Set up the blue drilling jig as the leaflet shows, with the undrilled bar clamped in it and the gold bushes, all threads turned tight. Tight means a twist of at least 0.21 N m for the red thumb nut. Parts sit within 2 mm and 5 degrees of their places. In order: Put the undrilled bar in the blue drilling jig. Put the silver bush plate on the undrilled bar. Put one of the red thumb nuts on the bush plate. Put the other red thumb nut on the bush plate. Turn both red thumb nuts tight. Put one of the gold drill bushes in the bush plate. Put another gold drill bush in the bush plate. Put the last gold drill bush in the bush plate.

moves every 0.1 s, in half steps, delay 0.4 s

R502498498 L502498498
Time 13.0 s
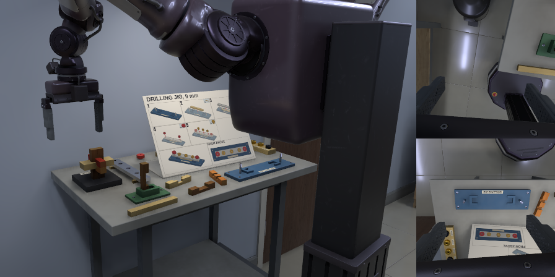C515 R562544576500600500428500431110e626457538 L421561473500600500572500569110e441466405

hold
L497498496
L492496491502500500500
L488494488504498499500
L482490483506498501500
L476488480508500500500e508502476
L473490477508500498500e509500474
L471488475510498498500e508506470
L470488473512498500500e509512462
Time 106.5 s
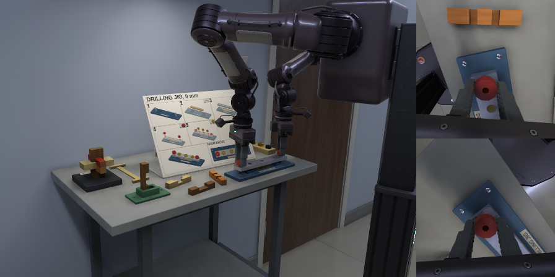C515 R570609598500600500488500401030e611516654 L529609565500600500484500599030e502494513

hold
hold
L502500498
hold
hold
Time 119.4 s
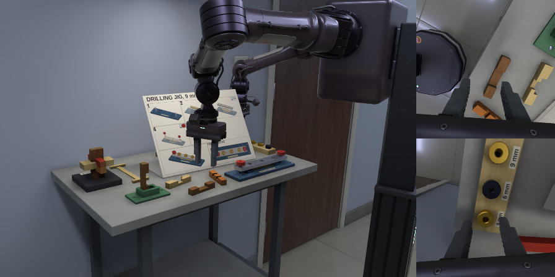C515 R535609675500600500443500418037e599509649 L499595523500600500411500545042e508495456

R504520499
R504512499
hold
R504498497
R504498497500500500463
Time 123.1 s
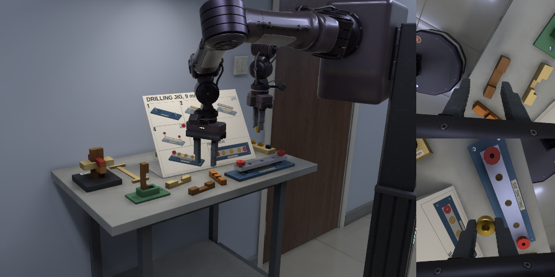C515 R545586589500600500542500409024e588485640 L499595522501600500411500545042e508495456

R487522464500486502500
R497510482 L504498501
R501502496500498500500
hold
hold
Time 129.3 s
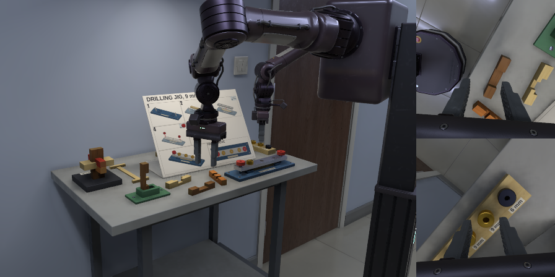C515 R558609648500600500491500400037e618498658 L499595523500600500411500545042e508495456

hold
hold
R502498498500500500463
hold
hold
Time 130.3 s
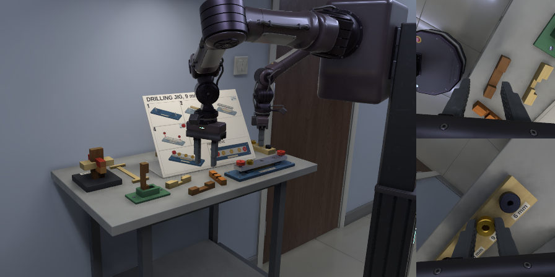C515 R558615648500600500491500400024e617501658 L499595523501600500411500545042e508495456

R502480500
R502458500
R503442495
R504438489
R503452483500494500500
R503472473500488500500
R503486451500480500500
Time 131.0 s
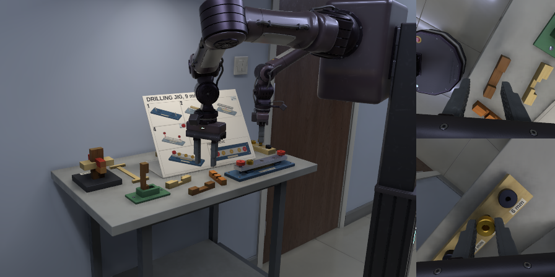C515 R558607648500600500491500400024e620497659 L499595523501600500411500545042e508495456

R504492428500472500500
R508494413500466500500
R508494407500464500500e461494489
R510494404500464500500e457494486
R508496407500464500500e452498483
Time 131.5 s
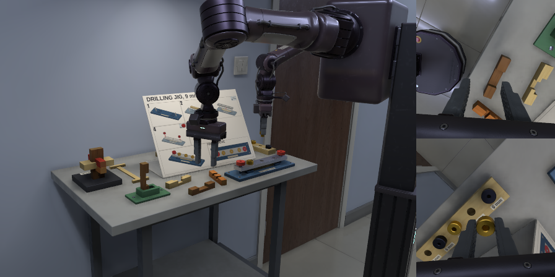C515 R558600637500600500506500400024e620494658 L499595523501600500411500545042e508495456

R508496407500464500500e447502480
R507492409498466500500e444502476
R509494411498466500500e446502476
R508496417498468500500e446502472
R506498436500476500500
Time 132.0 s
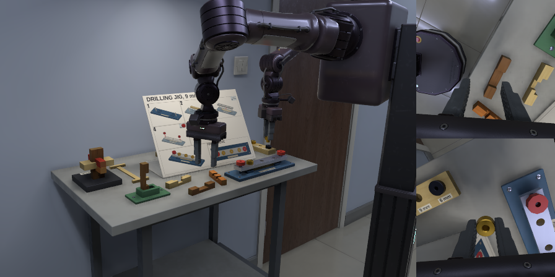C515 R560599611500600500540500408024e608493654 L499595523501600500411500545042e508495456

R504496456500484500500
R504498479
hold
hold
hold
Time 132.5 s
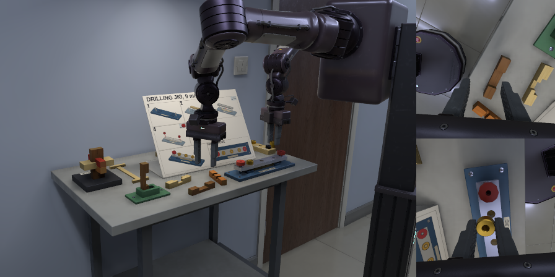C515 R561598592500600500561500421024e595494647 L499595522501600500411500545042e508495456

R504516499
R502534500500498502500
R502538500
R502534502500500500500
R504524501
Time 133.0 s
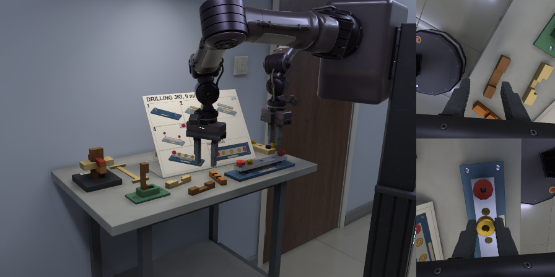C515 R562599591500600500562500421024e594495647 L499595523501600500411500545042e508495456

R502516500
R502516500
R502518502
R504510501
hold
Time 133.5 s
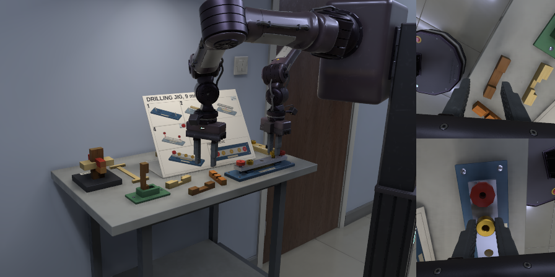C515 R562608591500600500562500422024e593500646 L499595523501600500411500545042e508495456

hold
R504500499500500500513
hold
hold
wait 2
R502500502
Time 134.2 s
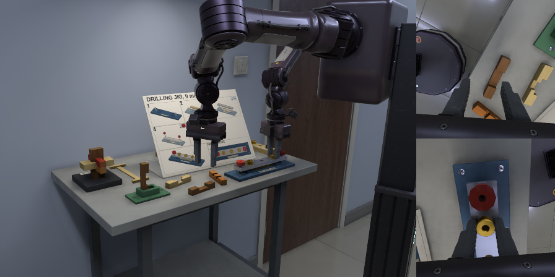C515 R562610591500600500562500422024e593502646 L499595522501600500411500545042e508495456

R500496502
R502478502
R502458502e505470503
R502444508e509460506
R499440515e518460511 Le497502507
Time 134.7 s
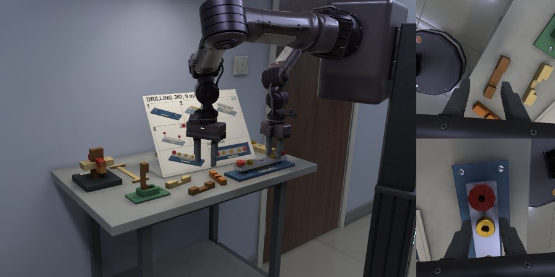C515 R562610591500600500562500422037e593502646 L499595522501600500411500545042e508495456

R500454520500506500500
R499472525500512500500
R495482538500520500500
R495486556500528500500
R491492571500534500500
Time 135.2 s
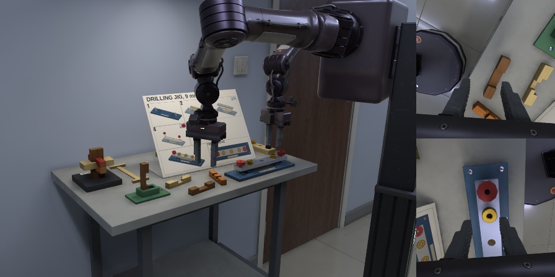C515 R561597594500600500561500421037e597493649 L499595522501600500411500545042e508495456

R489498578500536500500
R491500577500534500500
R492498575500532500500e533496512
R492500573500530500500e526496509
R489500571500528502500e524498508
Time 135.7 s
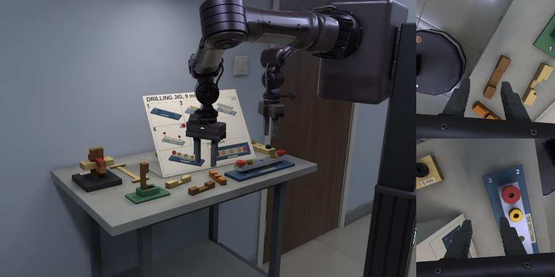C515 R558594610500600500538500407037e607492654 L499595523501600500411500545042e508495456

R489504578502530502500
R489506582502534500500
R489510580500536500500
R491512571500534500500
R493514558500530500500
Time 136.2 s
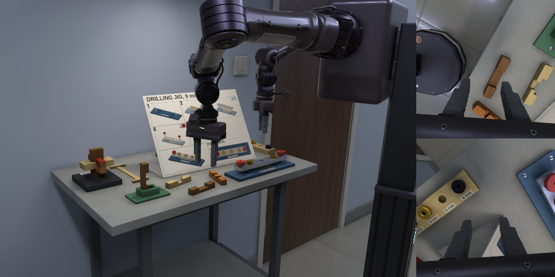C515 R555595630500600500509500400037e616491657 L499595522501600500411500545042e508495456

R493514548500526500500
R495518546500526502500
R495522546502524502500
R497526535502516500500
R498530521500508500500
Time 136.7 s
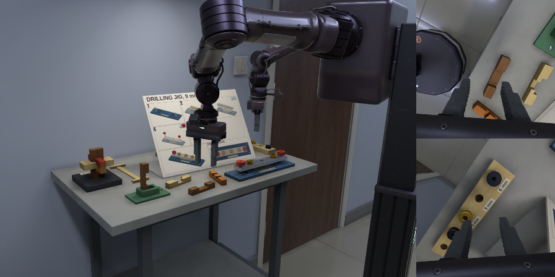C515 R552598649500600499479499402037e617495658 L499595523500600500411500545042e508495456

R500532510
R502534502e483514495
R502522500
hold
hold
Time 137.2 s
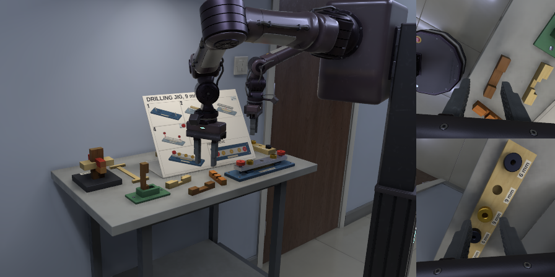C515 R550606657500600500466500406037e615500657 L499595523501600500411500545042e508495456

hold
hold
R504510497
R504522497
R502526500
R502522500
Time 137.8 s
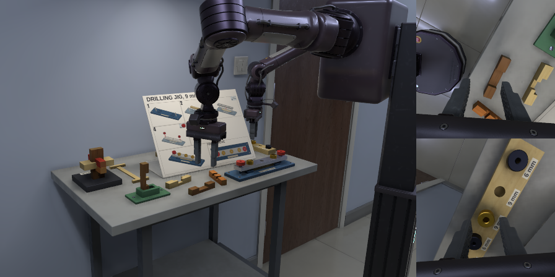C515 R550609657500600500466500406037e614500657 L499595523501600500411500545042e508494456

R504512499
hold
R502498500
R502498498500502500463
hold
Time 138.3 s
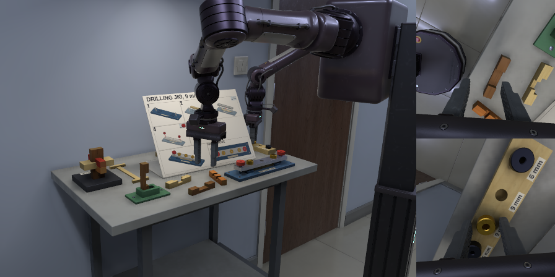C515 R550615657500600500466500406037e613503656 L499595523501600500411500545042e508494456

hold
hold
hold
hold
hold
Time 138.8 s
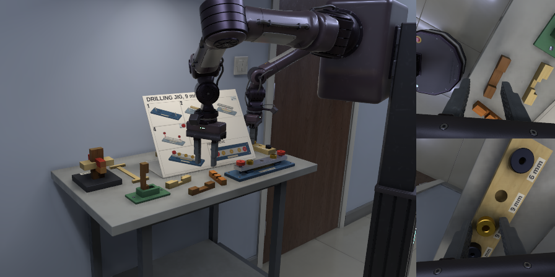C515 R550615657500600500465500406025e613503656 L499595523501600500411500545042e508494456

hold
R502478500
R502454500
R503438495
R502434489500498500500e509468502
R502446479500492500500e502472500
R502460469500486500500e495478497
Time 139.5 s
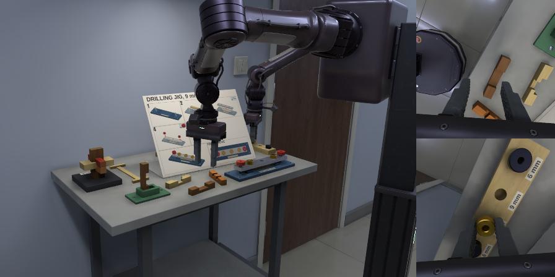C515 R550610657500600500465500406025e614501657 L499595523501600500411500545042e508494456

R501464451500478500500
R499464433500470500500
R501464420500466500500
R502468414500464500500
R501476408500464500500
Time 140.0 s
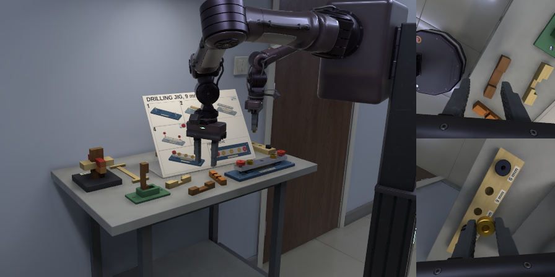C515 R550597650499600500475500403025e617494658 L499595523501600500411500545042e508495456

R500484406500464498500e458484484
R500490414500470498500
R500496425500474500500
R501502422498470500500
R502508414498466500500
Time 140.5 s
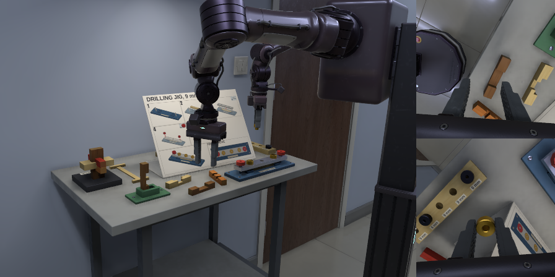C515 R550589626500600500509500400025e611489655 L499595523500600500411500545042e508495456

R503514408500464500500
R502520404500464500500e433510460
R500526404498464500500e434514456
R499528413498468502500e440516455
R504522434498474502500e456520462
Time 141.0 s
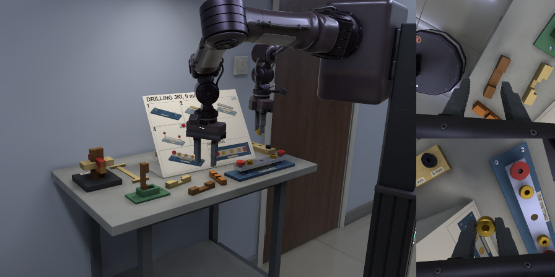C515 R550591603500600500538500408025e598490649 L499595523500600500411500545042e508495456

R504514456500482500500
R504506479500492500500
hold
hold
hold
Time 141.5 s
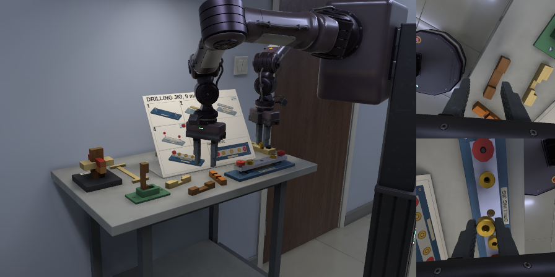C515 R550597582500600500562500421025e584494638 L499595522501600500411500545042e508495456

R502518502
R502536500
R502538500
R504532499
R504524501
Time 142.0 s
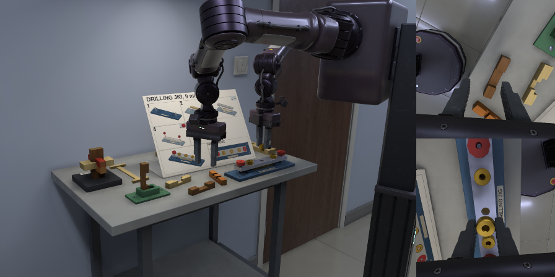C515 R550599582500600500562500422025e583496638 L499595523501600500411500545042e508495456

R504516501
R502514502
R502518500
R502512500
hold
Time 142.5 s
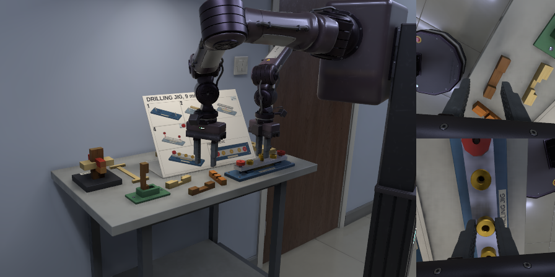C515 R550608582500600500562500422025e582501637 L499595523501600500411500545042e508495456

hold
R502500502500498500512
hold
hold
hold
hold
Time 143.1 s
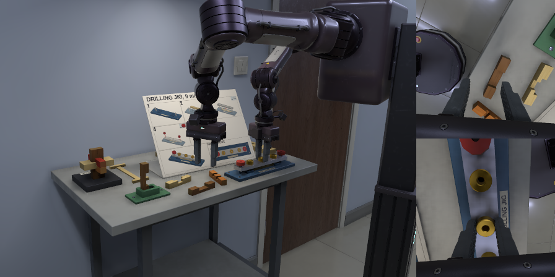C515 R550610581500600500562500422025e582503636 L499595522501600500411500545042e508495456

hold
R504488501
R506468501e503478504
R511444506e512460512 Le497494505
R521424514e525448524
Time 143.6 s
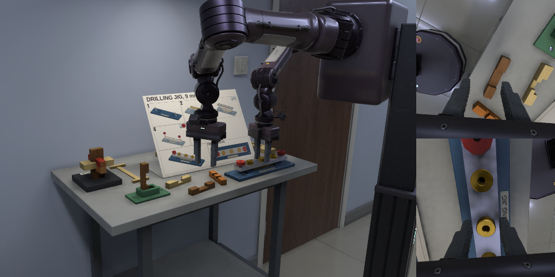C515 R550610582500600500563500422037e582503636 L499595523501600500411500545042e508495456

R531414523 Le498504502
R536412526
R533426524
R526446517
R516468509
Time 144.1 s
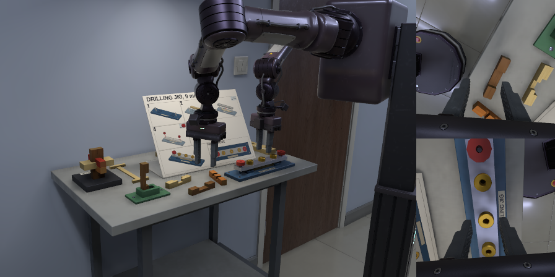C515 R553597584500600500563500422037e587492641 L499595522501600500411500545042e508494456

R507486503
hold
hold
hold
hold
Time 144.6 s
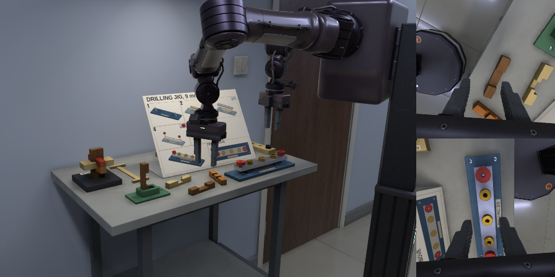C515 R559581589500600500563500422037e595485646 L499595523500600500411500545042e508495456

hold
hold
hold
hold
hold
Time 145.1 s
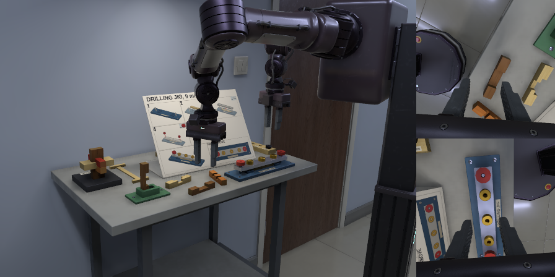C515 R559582589500600500563500422037e595485646 L499595522501600500411500545042e508495456

hold
hold
hold
hold
hold
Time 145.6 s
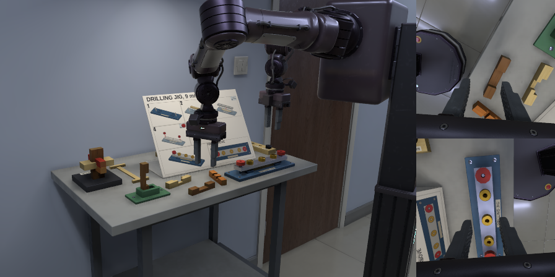C515 R559582589500600500563500422037e595485646 L499595522501600500411500545042e508495456

done
